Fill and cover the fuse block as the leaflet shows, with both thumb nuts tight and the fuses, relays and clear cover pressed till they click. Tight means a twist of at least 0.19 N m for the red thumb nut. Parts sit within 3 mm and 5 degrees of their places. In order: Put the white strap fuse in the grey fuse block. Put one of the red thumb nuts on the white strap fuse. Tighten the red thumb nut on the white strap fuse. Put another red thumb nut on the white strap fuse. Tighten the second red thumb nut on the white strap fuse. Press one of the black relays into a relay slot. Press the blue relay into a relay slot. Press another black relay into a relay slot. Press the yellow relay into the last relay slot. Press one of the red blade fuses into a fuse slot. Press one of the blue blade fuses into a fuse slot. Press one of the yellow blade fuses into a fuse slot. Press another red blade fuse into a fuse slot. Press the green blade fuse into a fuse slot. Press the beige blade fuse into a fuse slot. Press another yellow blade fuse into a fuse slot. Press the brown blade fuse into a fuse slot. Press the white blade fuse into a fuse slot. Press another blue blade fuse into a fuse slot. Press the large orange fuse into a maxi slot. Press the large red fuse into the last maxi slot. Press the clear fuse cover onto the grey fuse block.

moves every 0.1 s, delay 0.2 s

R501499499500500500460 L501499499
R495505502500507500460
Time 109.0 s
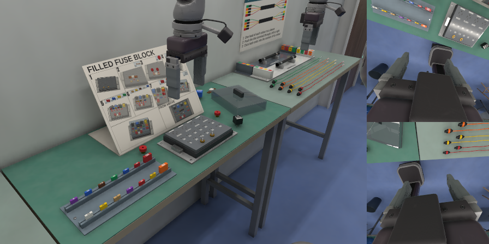C530 R622574533500600500559500581094e637458501 L502571411501600500558500581094e547462395

R487514505500517500460
R480524508501527500476
R475533510501534501500
R474538511500538501500
R474539511500539501500
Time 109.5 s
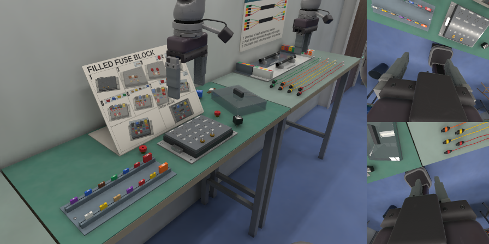C530 R617581536501600500577500564034e633464504 L502570411501600500558500581094e547462395

R475539510501539501500
R475540509501539501500
R475540509501538501500
R476540510501539501500
R479536509501534501500
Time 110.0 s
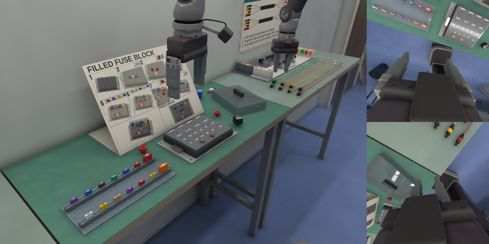C530 R601605543501600499599499489034e621486513 L502570411501600500558500581094e547462395

R485529505501527501500
R492518503501517501500
R498506500501507501500
hold
hold
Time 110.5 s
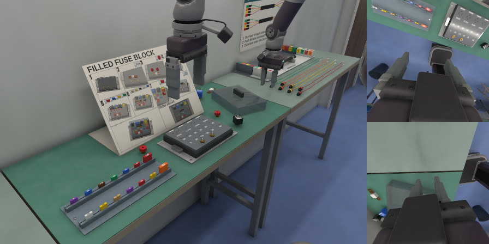C530 R593620546501600499583499444034e615506515 L502571411501600500558500581094e547462395

hold
R500500500
B501500500
B507501501
B517503502
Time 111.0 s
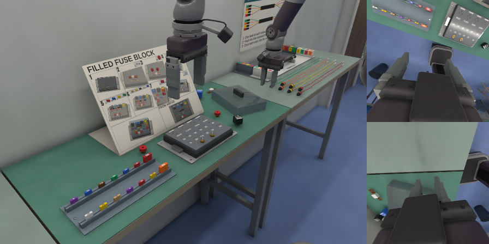C530 R592621546500600500582500442034e615506515 L502570411501600500558500581094e547462395

B527505502
B537507503
B545509504
B551510505
B554510505
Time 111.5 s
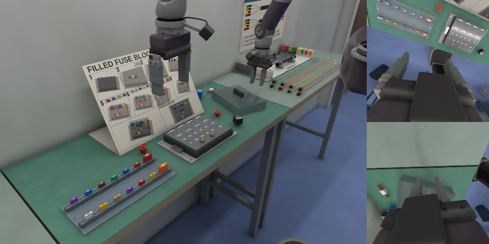C530 R581620551500600500582500443034e603506519 L492570414500600500558500582094e536462400

B554510505
B552510505
B549509505
B543508504
B535507503
